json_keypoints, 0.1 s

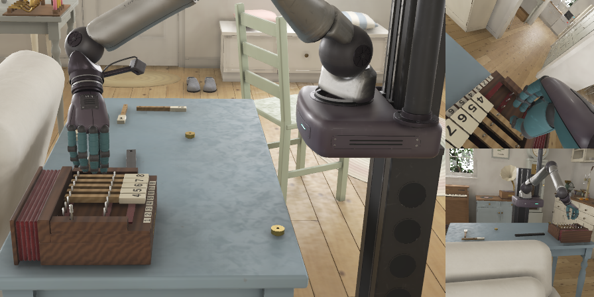R 570 235 937, -1 6 -100, -18 98 6, 15, tips 16 32 124, 22 62 126, 4 62 126, -13 62 122, -28 64 110. Base. Camera 397 1419 1431, -5 -93 -36, -100 4 2
{"arm": {"points": [570.9, 227.8, 1056.4, 573.1, 217.3, 935.6, 566.9, 252.1, 937.6], "thumb": [15.6, 31.7, 124.2], "index": [21.7, 62.5, 125.8], "middle": [4.3, 61.8, 125.6], "ring": [-12.6, 61.8, 121.6], "little": [-27.5, 64.0, 109.5]}, "base": [0.0, 0.0, 0.000]}

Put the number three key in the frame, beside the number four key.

{"arm": {"points": [571.2, 228.6, 1074.9, 573.2, 218.0, 954.1, 567.0, 253.0, 956.2], "thumb": [14.6, 31.8, 124.2], "index": [20.7, 62.5, 125.8], "middle": [4.3, 62.0, 125.6], "ring": [-12.6, 62.5, 121.6], "little": [-27.5, 64.5, 109.5]}}
